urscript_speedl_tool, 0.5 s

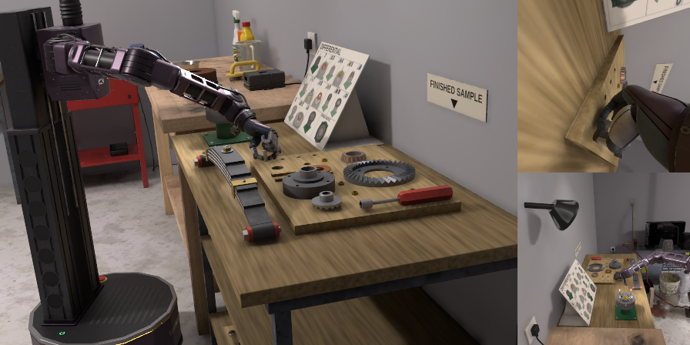R -13 488 1619, -1 74 -67, 100 0 -2, 1, tips 15 27 90, 16 45 92, 5 37 55, -8 33 51, -18 33 45. Base. Camera 514, -2 31 95, 100 7 0

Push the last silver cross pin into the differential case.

speedl(in_tool([-0.028, 0.000, -0.029, 0.00, 0.14, 0.00]), a=5)
rq_move(255)
set_thumb([0.000, -0.008, 0.003])
set_index([0.000, 0.003, 0.002])
set_middle([0.000, 0.002, -0.003])
set_ring([0.000, 0.002, -0.003])
set_little([0.000, 0.002, -0.003])
set_base([0.000, 0.000, 0.000])
